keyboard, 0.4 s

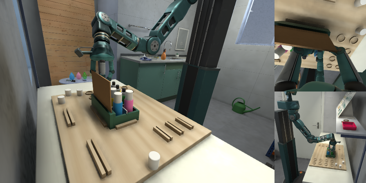R -134 165 519, 0 100 0, -26 0 97, 9, tips 0 -14 152, 10 6 152, -11 6 152. Base. Camera 1158, 3 35 94, 100 -8 0

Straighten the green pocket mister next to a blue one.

> a1 f3 x9
